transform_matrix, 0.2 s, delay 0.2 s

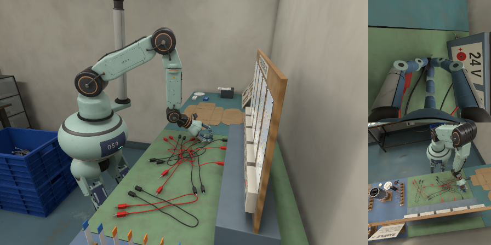R 395 371 17, 54 57 -63, 84 -37 39, 9, tips 0 -13 146, 9 5 144, -12 9 147. Base. Camera 860 -543 556, -52 75 -40, 82 57 -1
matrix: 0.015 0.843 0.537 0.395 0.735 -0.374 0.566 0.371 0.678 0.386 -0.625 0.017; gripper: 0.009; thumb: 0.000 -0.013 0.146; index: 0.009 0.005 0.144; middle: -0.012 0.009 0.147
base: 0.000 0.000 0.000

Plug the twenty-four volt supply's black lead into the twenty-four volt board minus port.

matrix: 0.016 0.843 0.537 0.393 0.738 -0.372 0.562 0.369 0.674 0.387 -0.629 0.025; gripper: 0.000; thumb: 0.000 -0.004 0.141; index: 0.001 0.001 0.140; middle: 0.001 -0.002 0.139
